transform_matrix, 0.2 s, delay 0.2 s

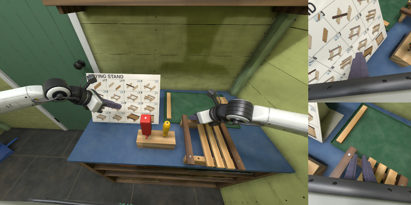R 513 -179 898, 51 22 -83, 38 -92 -1, 15. L 510 232 952, 48 -41 -77, -65 -76 0, 0. Base. Head 5 45. Camera 151 7 1357, 70 6 -71, 9 -100 0
right matrix: 0.768 0.383 0.514 0.513 0.315 -0.924 0.218 -0.179 0.558 -0.005 -0.830 0.898; gripper: 0.015
left matrix: 0.583 -0.655 0.481 0.510 -0.507 -0.756 -0.414 0.232 0.635 -0.003 -0.773 0.952; gripper: 0.000
base: 0.000 0.000 0.000
head: 0.088 0.784

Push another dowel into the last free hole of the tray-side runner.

right matrix: 0.767 0.383 0.516 0.513 0.314 -0.924 0.218 -0.179 0.560 -0.005 -0.829 0.899; gripper: 0.000
left matrix: 0.583 -0.654 0.481 0.510 -0.507 -0.756 -0.414 0.232 0.635 -0.003 -0.773 0.952
